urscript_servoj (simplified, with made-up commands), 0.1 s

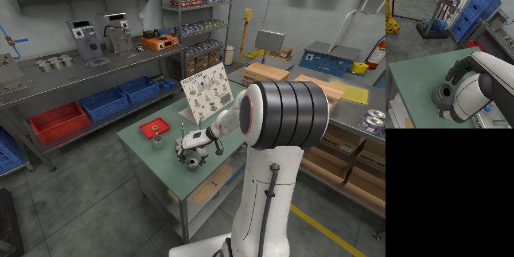R joints 14 16 121 38 58 -133, 529 26 56, 0 2 -100, 42 91 2, 68, tips 22 22 176, 34 111 177, 9 111 178, -14 57 94, -31 56 85. Torso joints 520. Base. Head -13 42. Camera 23 138 743, 72 -16 -67, -22 -98 0
servoj([0.2502, 0.2854, 2.1113, 0.6642, 1.0070, -2.3223])
rq_move(127)
set_thumb([0.022, 0.022, 0.176])
set_index([0.034, 0.111, 0.177])
set_middle([0.009, 0.111, 0.178])
set_ring([-0.014, 0.057, 0.094])
set_little([-0.031, 0.056, 0.085])
set_torso([0.520])
set_base([0.000, 0.000, 0.0000])
set_head([-0.2215, 0.7365])

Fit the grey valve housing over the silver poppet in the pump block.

servoj([0.2495, 0.3099, 2.1203, 0.7003, 0.9800, -2.3551])
set_thumb([0.022, 0.021, 0.176])
set_ring([-0.014, 0.057, 0.093])
set_little([-0.030, 0.055, 0.084])
set_base([0.000, 0.000, 0.0001])
set_head([-0.2225, 0.7365])
